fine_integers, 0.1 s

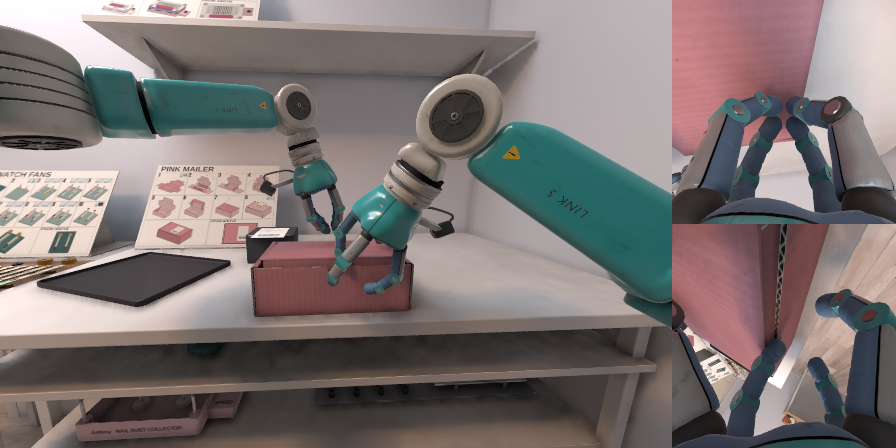R 475 43 880, 28 52 -81, -92 37 -7, 125, tips 0 -100 105, 40 0 123, 0 39 123, -7 0 120. L 604 94 916, 20 -27 -94, 53 84 -13, 10, tips 0 12 123, 11 0 123, 0 -12 123, -12 0 123. Base. Head 9 10. Camera 170 14 993, 97 15 -17, 15 -99 0
47542,4271,88007,-14552,21042,3811,12547,0,-9951,10533,3988,0,12314,0,3936,12317,-749,0,11978,60355,9434,91568,7587,27555,-3020,998,0,1167,12312,1111,0,12319,0,-1171,12306,-1164,0,12316,0,0,0,1544,1671

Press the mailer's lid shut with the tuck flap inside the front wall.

47600,4317,87891,-14547,21064,3826,12116,0,-9451,10933,3952,0,12371,0,4014,12331,-947,0,12095,59640,9311,91706,7467,27742,-3124,998,0,1213,12284,1128,0,12264,0,-1146,12305,-1217,0,12292,-19,0,-1,1545,1673
